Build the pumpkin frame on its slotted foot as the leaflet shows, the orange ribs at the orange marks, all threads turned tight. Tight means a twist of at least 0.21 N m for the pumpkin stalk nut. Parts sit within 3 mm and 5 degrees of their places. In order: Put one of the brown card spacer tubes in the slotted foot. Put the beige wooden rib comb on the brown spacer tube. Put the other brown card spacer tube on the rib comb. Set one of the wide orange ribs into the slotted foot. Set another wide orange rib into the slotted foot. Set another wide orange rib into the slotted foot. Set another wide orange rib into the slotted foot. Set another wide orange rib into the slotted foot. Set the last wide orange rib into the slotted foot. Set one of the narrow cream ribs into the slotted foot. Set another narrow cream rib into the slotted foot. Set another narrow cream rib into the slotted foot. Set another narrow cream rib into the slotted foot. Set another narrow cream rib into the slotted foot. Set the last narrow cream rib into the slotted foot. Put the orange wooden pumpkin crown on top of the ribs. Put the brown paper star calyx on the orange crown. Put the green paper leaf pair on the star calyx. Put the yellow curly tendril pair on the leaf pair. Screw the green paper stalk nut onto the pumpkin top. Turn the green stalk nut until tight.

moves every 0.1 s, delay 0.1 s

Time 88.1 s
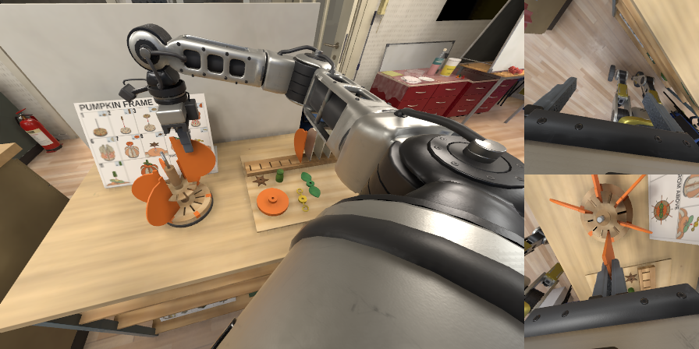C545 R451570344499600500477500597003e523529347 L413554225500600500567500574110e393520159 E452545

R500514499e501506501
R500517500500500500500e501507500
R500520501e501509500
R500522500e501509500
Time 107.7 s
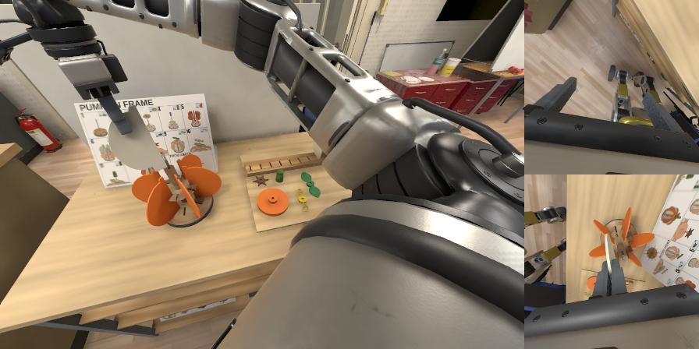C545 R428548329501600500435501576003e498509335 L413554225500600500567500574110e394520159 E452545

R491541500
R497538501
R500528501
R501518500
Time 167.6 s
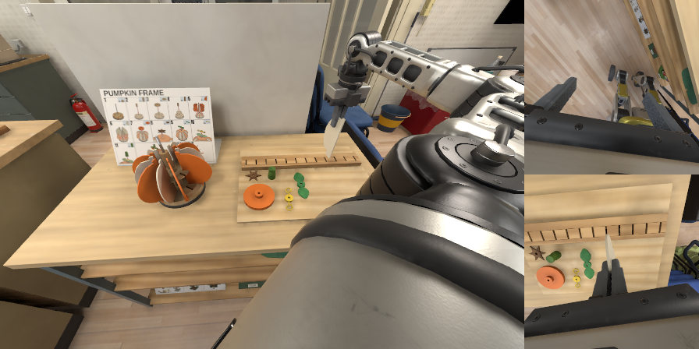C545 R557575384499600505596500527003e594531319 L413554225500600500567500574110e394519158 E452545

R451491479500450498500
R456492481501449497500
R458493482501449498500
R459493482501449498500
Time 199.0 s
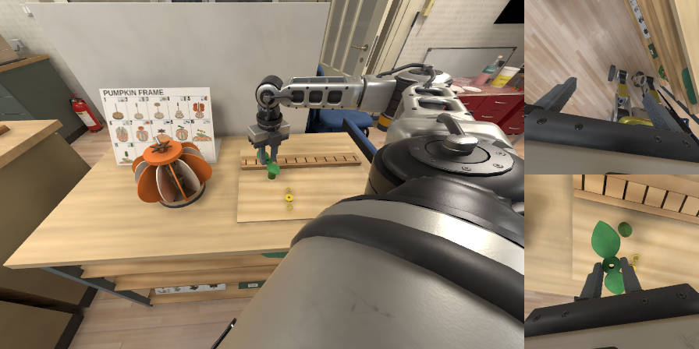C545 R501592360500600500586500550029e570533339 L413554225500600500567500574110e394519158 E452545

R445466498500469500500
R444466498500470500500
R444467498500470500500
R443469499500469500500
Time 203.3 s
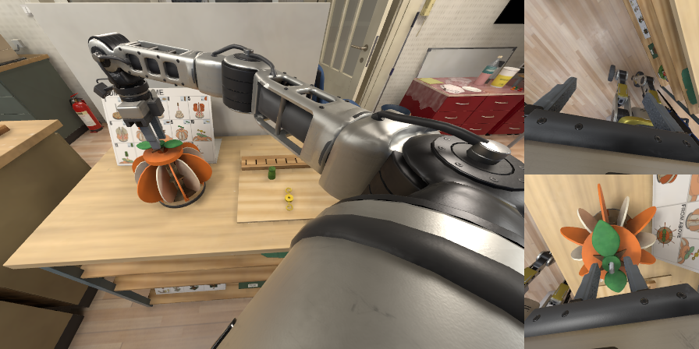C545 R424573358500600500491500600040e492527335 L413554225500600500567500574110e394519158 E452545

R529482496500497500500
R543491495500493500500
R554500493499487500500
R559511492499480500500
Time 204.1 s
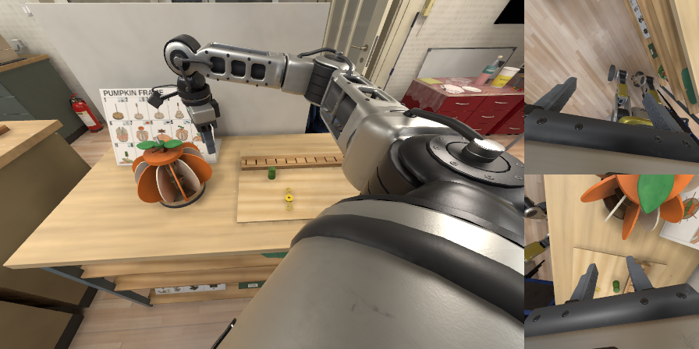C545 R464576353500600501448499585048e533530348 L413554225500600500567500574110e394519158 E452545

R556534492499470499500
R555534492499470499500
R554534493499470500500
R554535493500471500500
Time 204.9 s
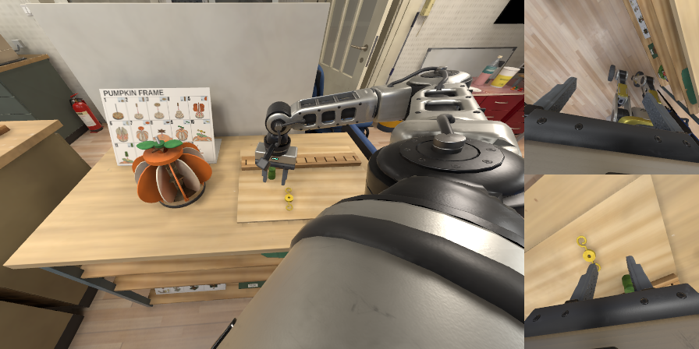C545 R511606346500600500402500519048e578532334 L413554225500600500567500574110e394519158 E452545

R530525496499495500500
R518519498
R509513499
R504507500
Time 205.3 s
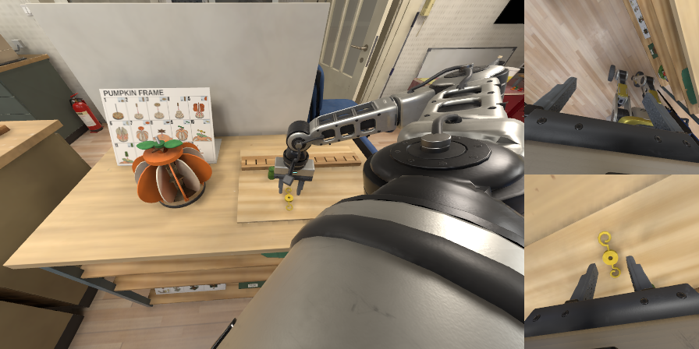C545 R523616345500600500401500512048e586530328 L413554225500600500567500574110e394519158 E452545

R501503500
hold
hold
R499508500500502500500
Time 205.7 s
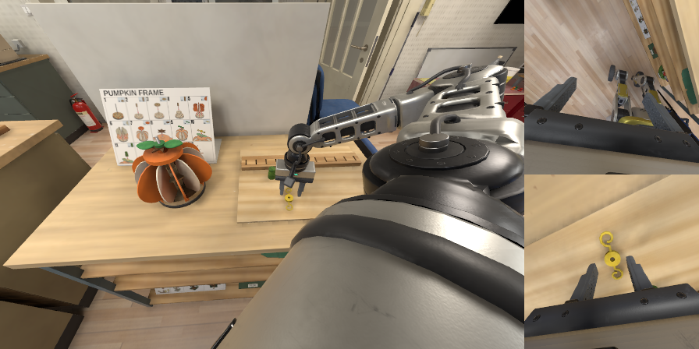C545 R523617345500600500401500512048e586530328 L413554225500600500567500574110e394519158 E452545

R499515501501504500500
R499516501
R500513500500501500500
R500507500
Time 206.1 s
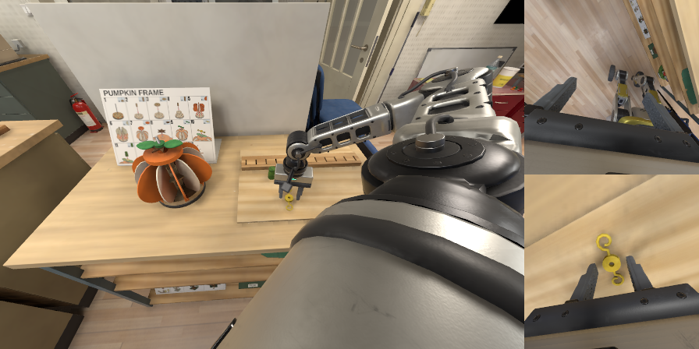C545 R523623345500600500401500515048e584531330 L413554225500600500567500574110e394519158 E452545

hold
hold
R500500500500500500460
R500500500500500500460
R500500500500500500460
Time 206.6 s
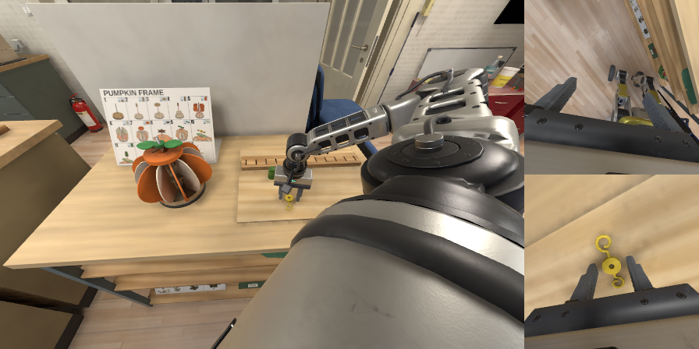C545 R523624345500600500401500516040e583532330 L413554225500600500567500574110e394519158 E452545

hold
hold
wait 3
R499491500
R495480500
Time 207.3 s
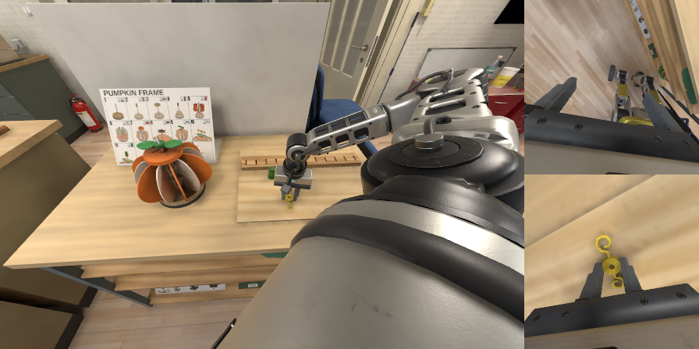C545 R523623345500600500401500516029e583532330 L413554225500600500567500574110e394519158 E452545

R483471502500502500500
R469466505500505500500
R456463506500510500500
R449463507500516500500e464507526
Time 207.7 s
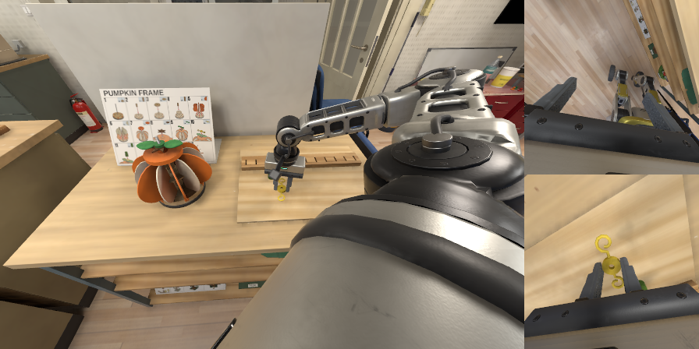C545 R513610346500600500402500521029e582532331 L413554225500600500567500574110e394519158 E452545

R445464507500523500500
R443464508500527500500
R443466507500529500500
R442466508500530500500
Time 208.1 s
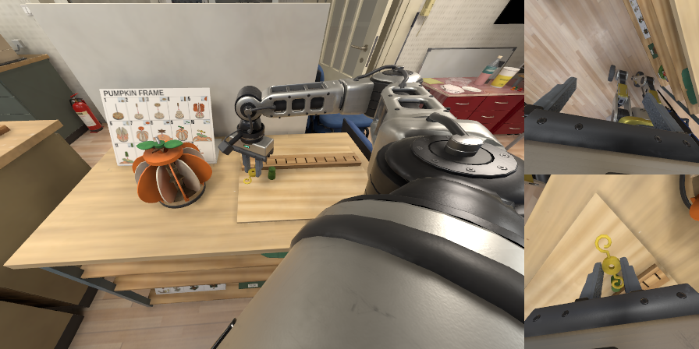C545 R489594350500600500416500554029e563534342 L413554225500600500567500574110e394519158 E452545

R442466508500530500500
R443466507500530500500
R443466507501530501500e443486503
R442466508501530501500e441483497
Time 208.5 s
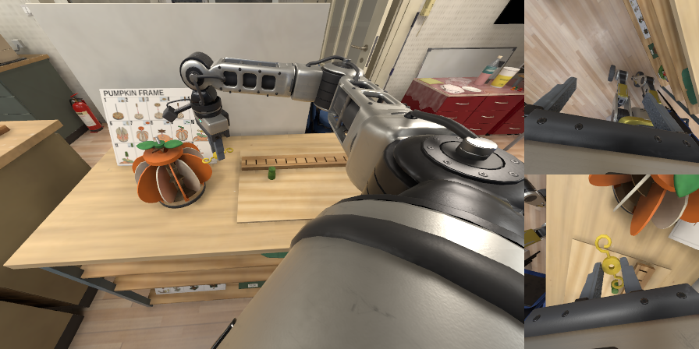C545 R464579353501600499448501585029e538532348 L413554225500600500567500574110e394519158 E452545

R442467508501528500500e438482491
R443470507501525500500e440482484
R447475507501518501500
R452481507501511501500
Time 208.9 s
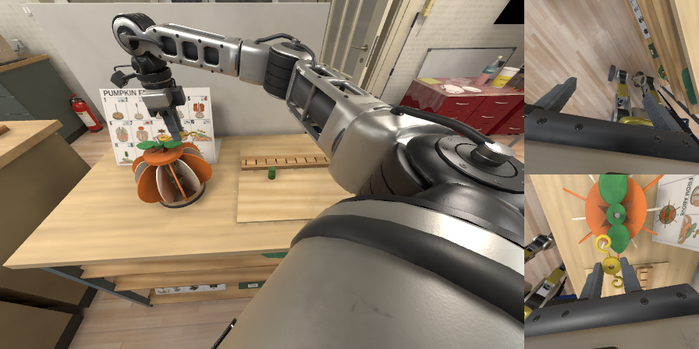C545 R439565356501600499485501599029e511523344 L413553225500600500567500574110e394518158 E452545

R462493506501506501500
R474506505
R486513504
R496514503
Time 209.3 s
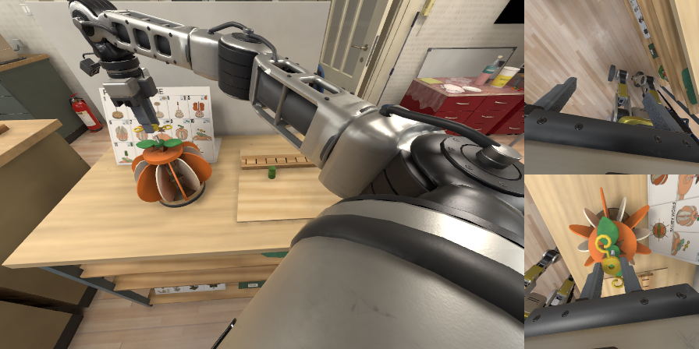C545 R424563358500600500493500600029e492520334 L413553225500600500567500574110e394519158 E452545

R500509502
hold
hold
hold
R501501500
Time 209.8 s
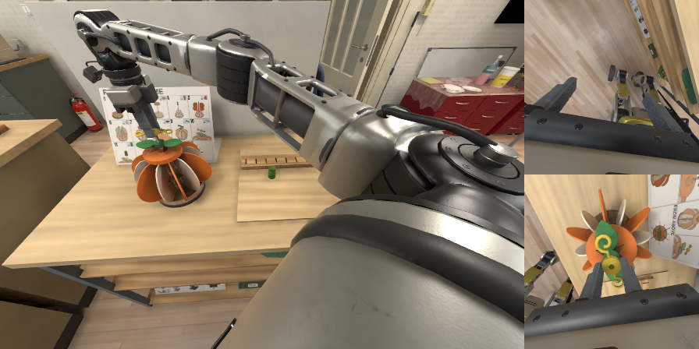C545 R424566358500600500493500600029e491522334 L413553225500600500567500574110e394519158 E452545

R501502500
R500504500
R500505499
R500505499
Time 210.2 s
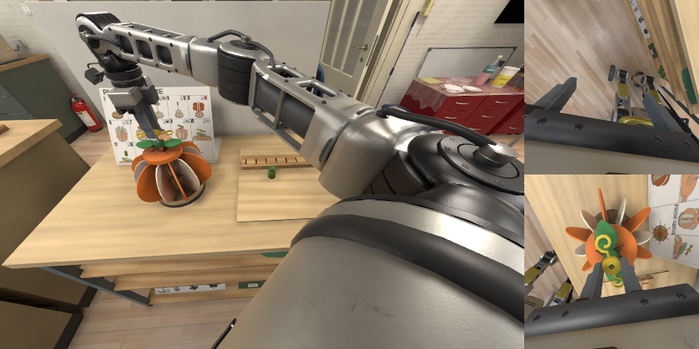C545 R424567358500600500493500600029e491522334 L413553225500600500567500574110e394519158 E452545

R500505500
hold
R500503500
hold
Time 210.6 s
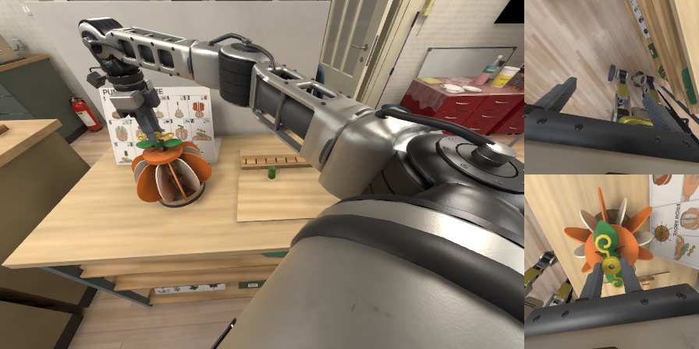C545 R424569358500600500493500600029e491523334 L413553225500600500567500574110e394519158 E452545

hold
R500504500
R500509500
R500510500
R500507500
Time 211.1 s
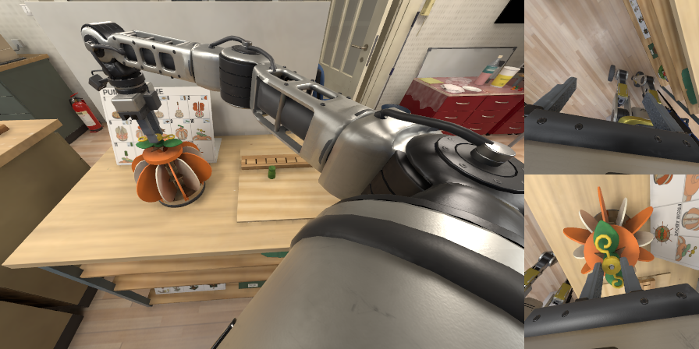C545 R424571358500600500493500600029e492524335 L413553225500600500567500574110e394519158 E452545

R500504500
hold
hold
R500500500500501500511
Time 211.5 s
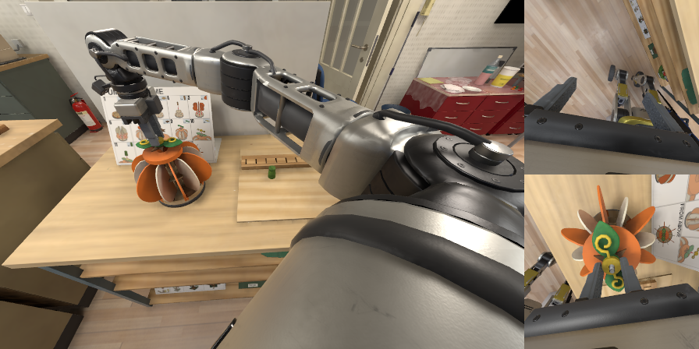C545 R424573358500600500493500600029e492525335 L413553225500600500567500574110e394519158 E452545

hold
hold
hold
R501492500
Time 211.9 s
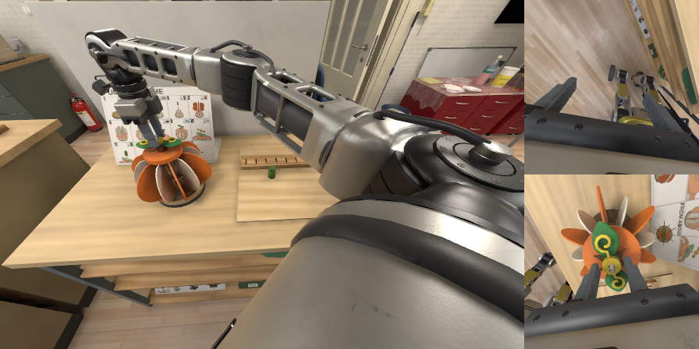C545 R424573358500600500494500600040e492525335 L413553225500600500567500574110e394519158 E452545

R505486501
R515488502500499500500
R528494505
R542502508500496500500
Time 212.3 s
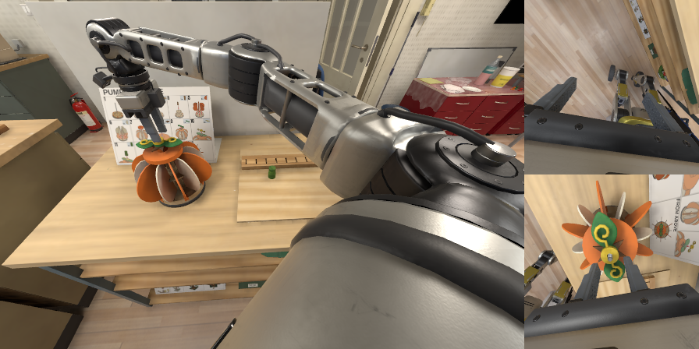C545 R429568359500600500493500600040e495523337 L413553225500600500567500574110e394519158 E452545

R553509509499493500500
R559514509499490500500
R560517510500487499508
R561519510500485499500
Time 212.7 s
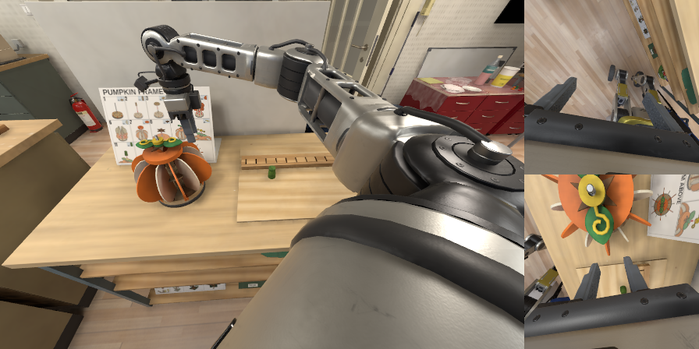C545 R452572363500600500481499598040e518526346 L413553225500600500567500574110e394519158 E452545

R561519510499485499500
R561519510499485500500
R560520510499485500500
R559523510500485499500
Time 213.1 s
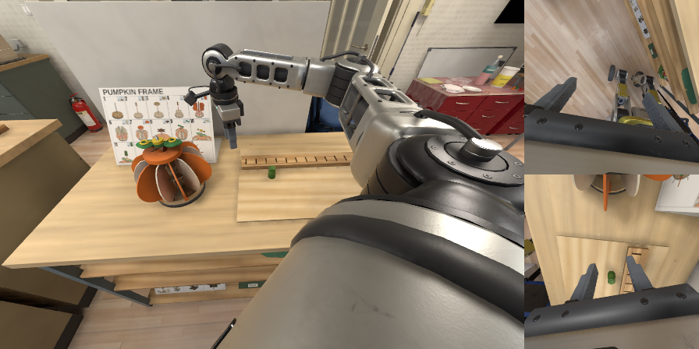C545 R478581367500600500460500591048e544531348 L413553225500600500567500574110e394519158 E452545

R556526510500485499500
R551531508500488500500
R543534507500491500500
R531533505500495500500
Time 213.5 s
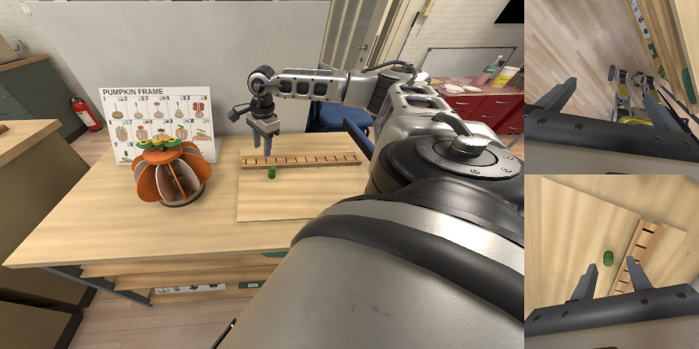C545 R502593371500600501442499582048e565533342 L413553225500600500567500574110e394519158 E452545

R518530503500497500500
R509523501
R503516500
R501508500
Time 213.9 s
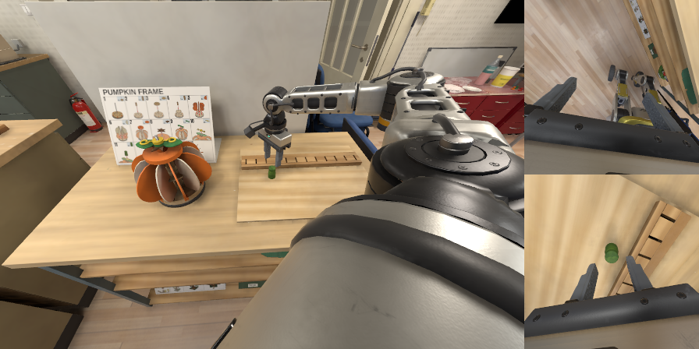C545 R509605372500600500439500579048e571534339 L413553225500600500567500574110e394519158 E452545

hold
hold
R499507500
R499514501499501500500
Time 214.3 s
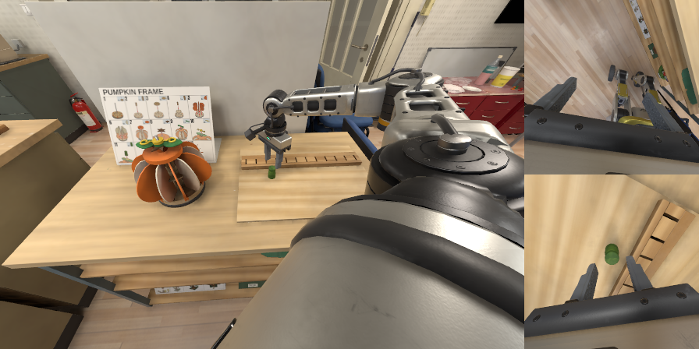C545 R509606372500600501439499579048e571534339 L413553225500600500567500574110e394519158 E452545

R500520500
R500522500
R500522500
R500521500
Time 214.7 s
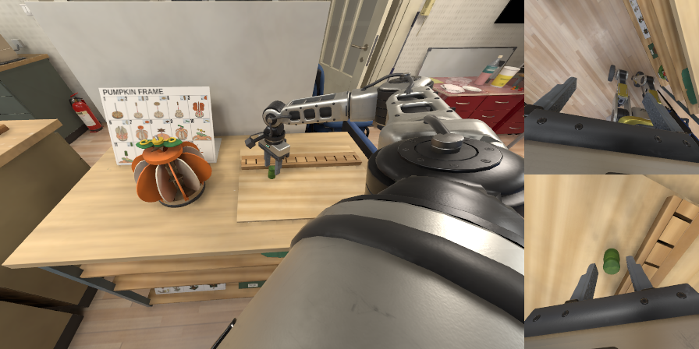C545 R509615372500600500440500580048e569536340 L413553225500600500567500574110e394519158 E452545

R500518500
R500512500
R500506500
hold
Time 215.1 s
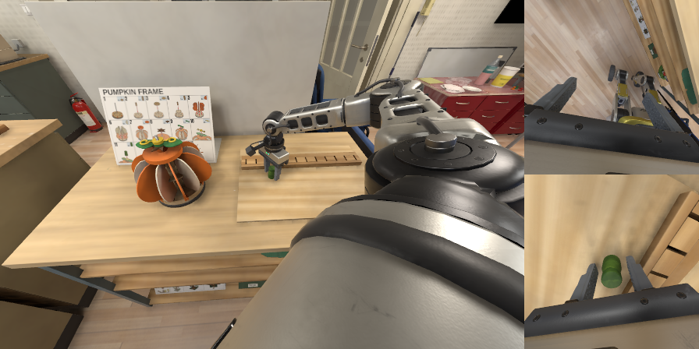C545 R509622372500600499440500580048e567538340 L413553225500600500567500574110e394519158 E452545

hold
hold
R500499500500500500460
R500500500500500500460
R500500500500500500460
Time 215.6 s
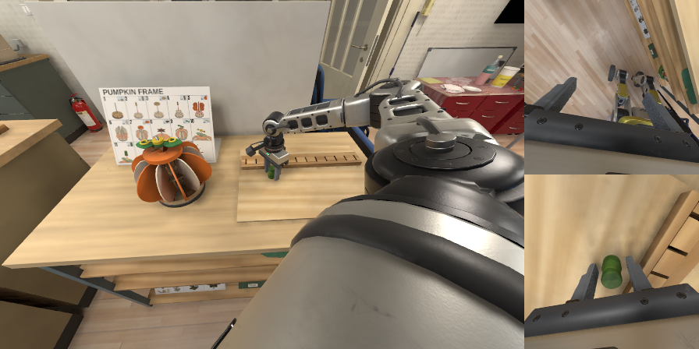C545 R509622372500600500440500580031e567539340 L413553225500600500567500574110e394519158 E452545

R500500500500500500490
R500500500500500500490
R500500500500500500490
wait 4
R500491500
R499480500
R494467499500498500500
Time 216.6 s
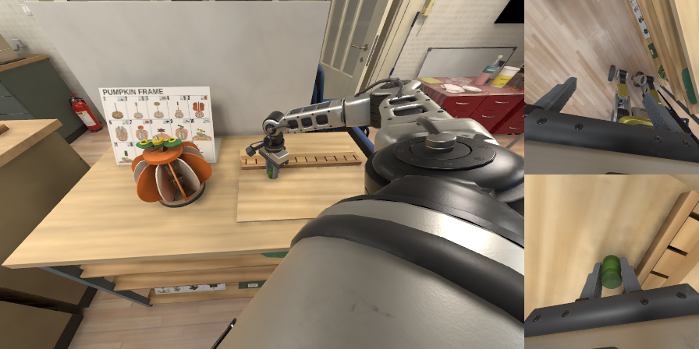C545 R509620372500600500440500580028e568538340 L413553225500600500567500574110e394519158 E452545

R487459497500494499500e499489502
R476453496500487499500
R465453494500479500500
R456458493499471500500
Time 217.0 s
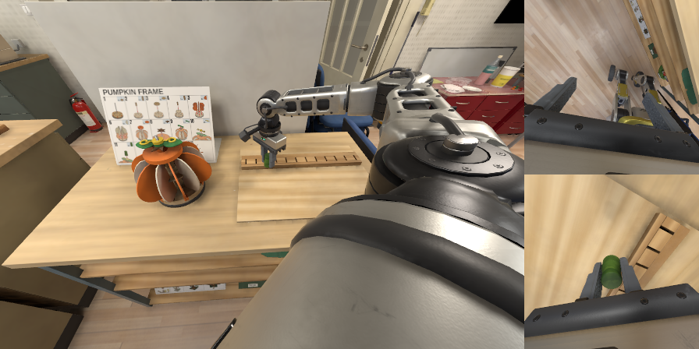C545 R503603371500600500432500573028e567534341 L413553225500600500567500574110e394519158 E452545

R451463492499465500500
R448467492500462500500
R446471491500462500500
R444473491500463500500
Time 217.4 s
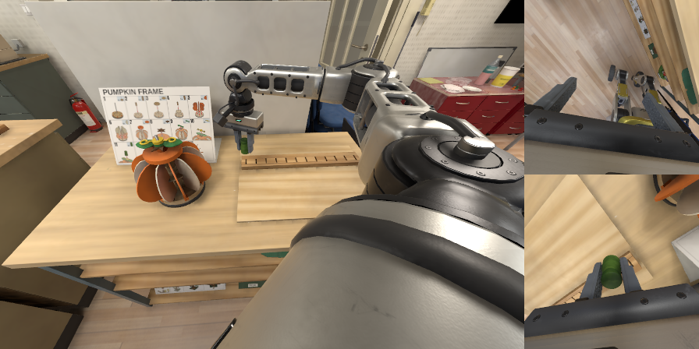C545 R482587368500600499405501531028e551532346 L413553225500600500567500574110e394519158 E452545

R444474491501462500500
R444473491501462500500e446484498
R444473491500463500500e444483493
R444474491500466500500
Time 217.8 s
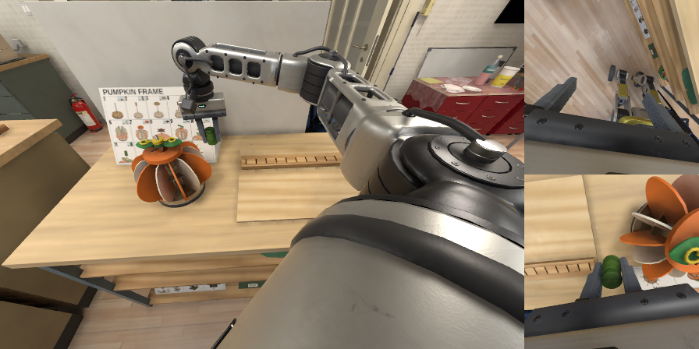C545 R458575364501600500403501475028e527528348 L413553225500600500567500574110e394519158 E452545

R445477491500471500500
R451480492501479501500
R458485493501487501500
R467491496501494500500
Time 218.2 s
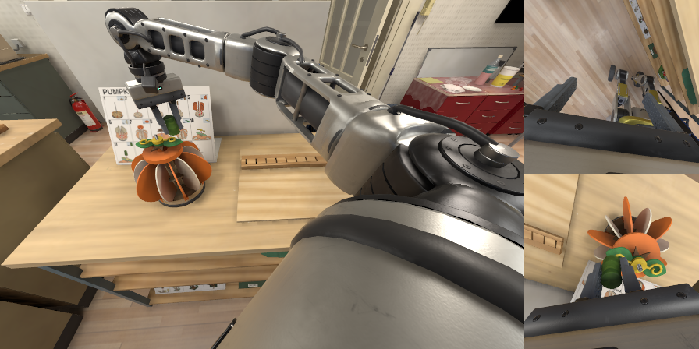C545 R435564360501600500423501437028e502521341 L413553225500600500567500574110e394518158 E452545

R476498497500498500500
R487505499
R496509500
R500507501
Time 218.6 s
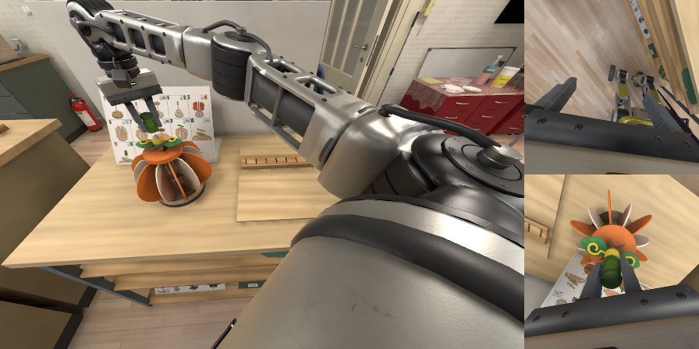C545 R424563358501600500427501432028e489520332 L413553225500600500567500574110e394518159 E452545

R500503500
hold
R500500500
hold
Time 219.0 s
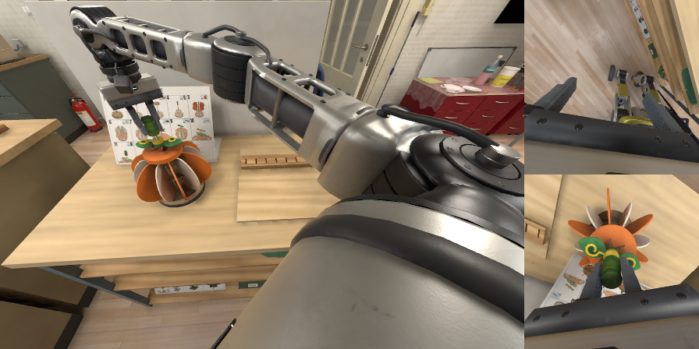C545 R424564358501600500426501432028e490521333 L413553225500600500567500574110e394518158 E452545

R500501501
R500502501
R500503500
R501504500
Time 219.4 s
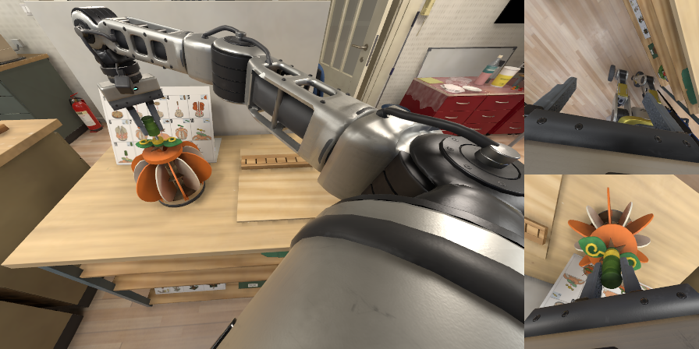C545 R424565358501600500426501432028e489521333 L413553225500600500567500574110e394518158 E452545

R501505500
R500506500
hold
hold
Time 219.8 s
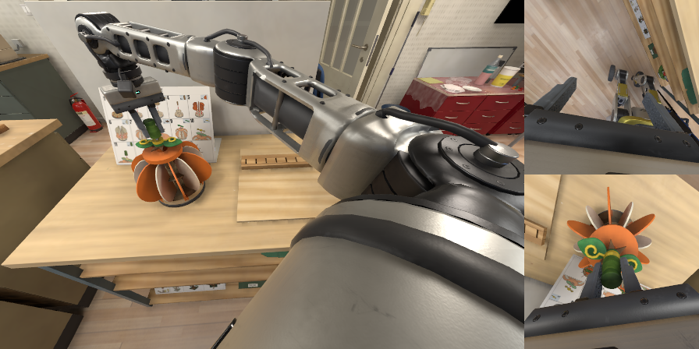C545 R424567358501600500426501432028e490522333 L413553225500600500567500574110e394518158 E452545

hold
hold
R500502500
R500503500
hold
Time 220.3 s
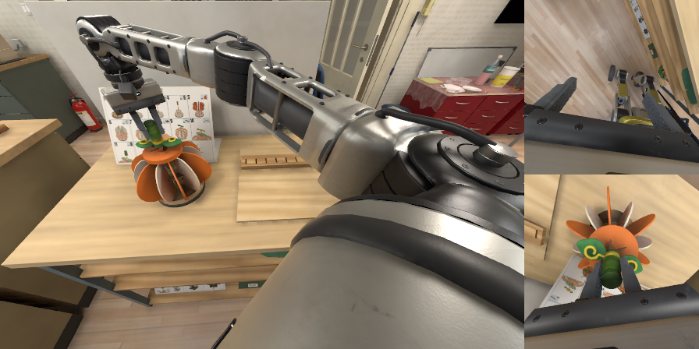C545 R424568358501600500426501432028e490522333 L413553225500600500567500574110e394518158 E452545

hold
R500501501501522500500
R500501501501545500500
R500501501500554500500
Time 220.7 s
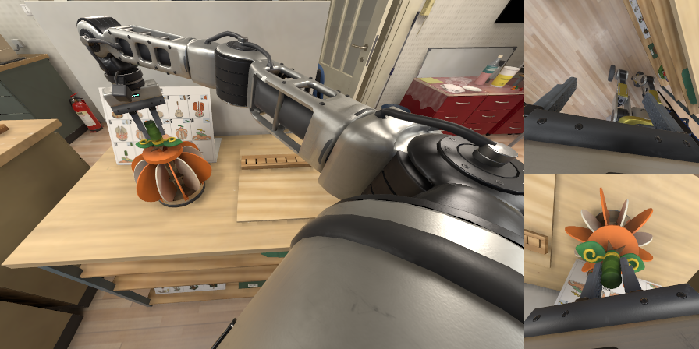C545 R424568358501600500413501450028e490522333 L413553225500600500567500574110e394518158 E452545

R500501500500554500500
R500501500500554500500
R499501500500555500500
R499501500500555500500
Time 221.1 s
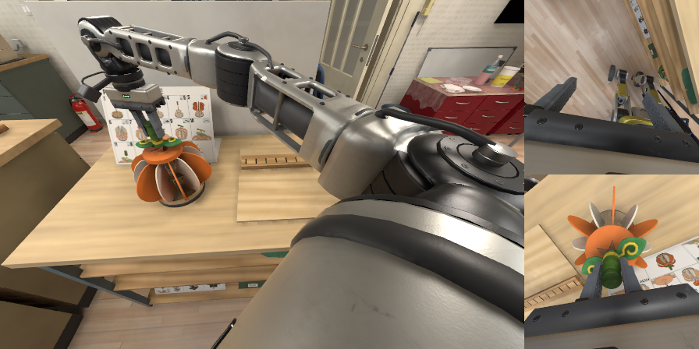C545 R424568358501600499404501529028e490523334 L413553225500600500567500574110e394518158 E452545

R499501500500554500500
R499501500500554500500
R499501500500555500500
R499501501500555500500
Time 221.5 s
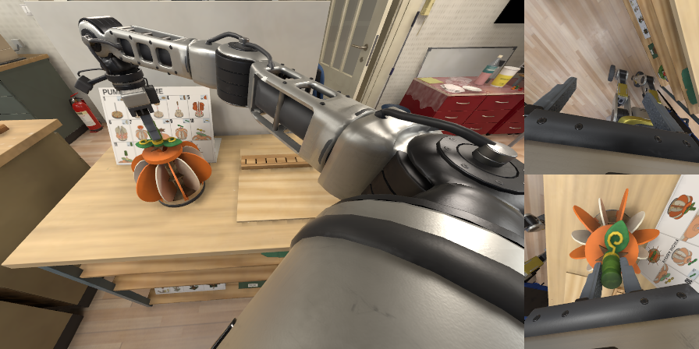C545 R424568358500600499456501590028e490523334 L413553225500600500567500574110e394518158 E452545

R499501501500554500500
R499502501500554500500
R499502501500554500500
R499502501500555500500
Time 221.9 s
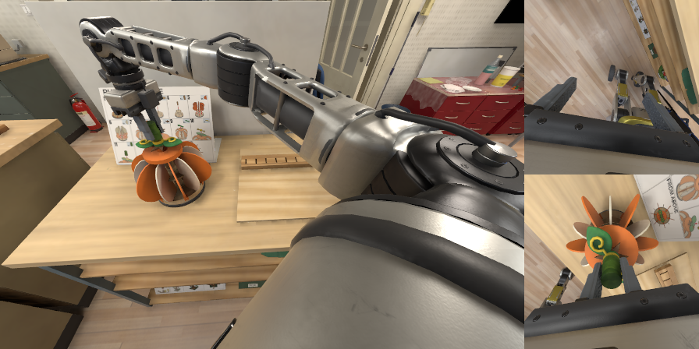C545 R424568358500600499536501593028e491523334 L413553225500600500567500574110e394518159 E452545

R499502501500555500500
R499502501500554500500
R499502501500554500500
R499502501500555500500
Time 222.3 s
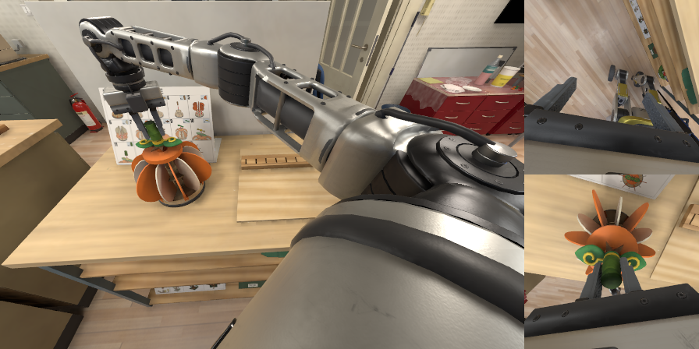C545 R424568358500600500593501538028e491523334 L413553225500600500567500574110e394518159 E452545

R499502501500555500500
R499502501500554500500
R499502501500554500500
R499502501500555500500
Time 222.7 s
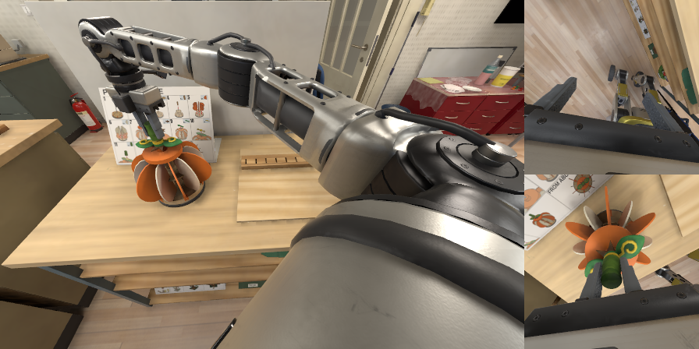C545 R424568358500600500591500458028e491523334 L413553225500600500567500574110e394518159 E452545

R500502501500555500500
R500502501500554500500
R500502501500550500500
R500502501500532500500
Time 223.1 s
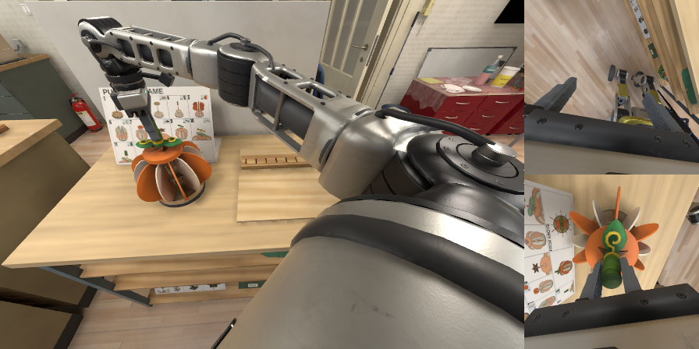C545 R424568358500600500532500405028e491523334 L413553225500600500567500574110e394518159 E452545

R500502501500512500500
hold
hold
R500500500500500500500
hold
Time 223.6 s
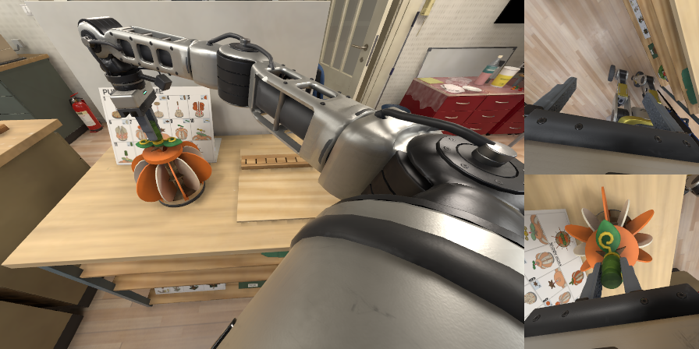C545 R424568358500600500513500401028e491523334 L413553225500600500567500574110e394518159 E452545

hold
hold
R500500500500500500510
hold
hold
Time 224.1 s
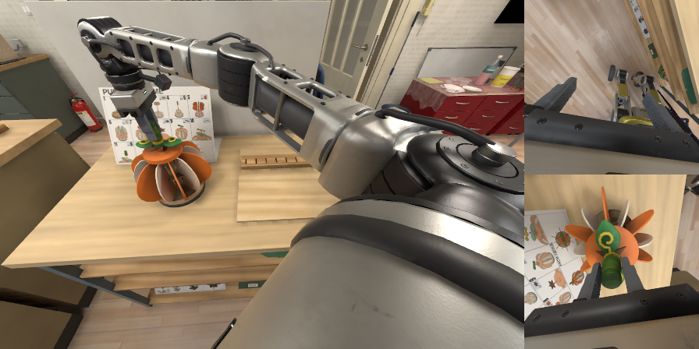C545 R424568358500600500512500401038e491523334 L413553225500600500567500574110e394518158 E452545

hold
R500500500500498500500
R500501501500481500500
R499501501500461500500
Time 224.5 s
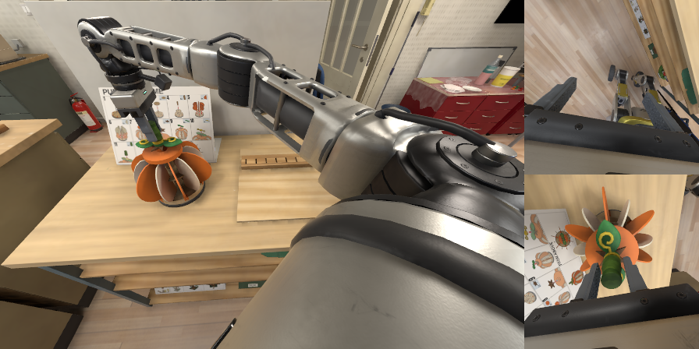C545 R424568358500600500517500401038e491523334 L413553225500600500567500574110e394518158 E452545

R499501500500451500500
R500501499500449500500
R500500500500448500500
R500500500500448500500
